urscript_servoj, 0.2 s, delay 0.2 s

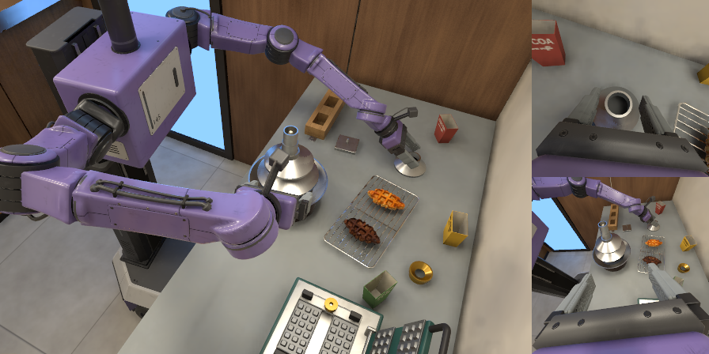R joints 151 52 26 83 24 -94 119, 523 -272 371, 2 79 -61, 100 1 4, 94. L joints 82 22 68 42 58 29 42, 808 259 51, 76 1 -65, 2 -100 0, 70. Torso joints 699. Base. Camera 643 -727 956, -20 63 -75, 95 31 0
servoj([2.6348, 0.9150, 0.4526, 1.4461, 0.4147, -1.6489, 2.0767]) # right
rq_move(0) # right
servoj([1.4345, 0.3880, 1.1836, 0.7413, 1.0199, 0.4998, 0.7327]) # left
rq_move(65) # left
set_torso([0.699])
set_base([0.000, 0.000, 0.0000])

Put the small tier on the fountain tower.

servoj([1.4318, 0.3842, 1.1849, 0.7333, 1.0244, 0.4981, 0.7275]) # left
rq_move(174) # left
set_base([0.000, 0.000, 0.0001])
